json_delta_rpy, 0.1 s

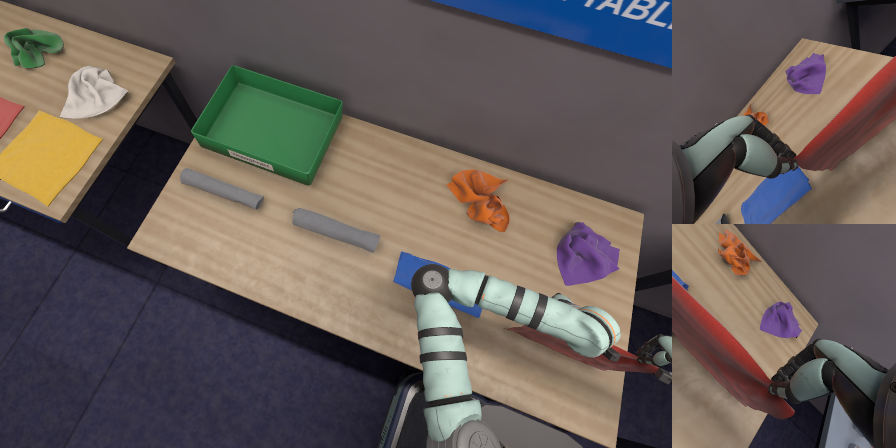R 401 -144 221, -24 0 -97, 97 1 -24, 0, tips 14 33 105, 17 44 106, 5 39 106. L 402 79 220, -24 0 -97, -97 -1 24, 0, tips 12 -35 105, 16 -44 106, 4 -37 103. Base. Camera 128 501 1122, 32 13 -94, 38 -92 0

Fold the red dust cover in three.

{"right": {"position": {"x": -4.7, "y": 0.4, "z": -4.3}, "rotation": {"roll": 0.1, "pitch": 0.4, "yaw": 0.0}}, "left": {"position": {"x": -4.3, "y": -0.3, "z": -4.2}, "rotation": {"roll": -0.2, "pitch": 0.4, "yaw": 0.0}}}
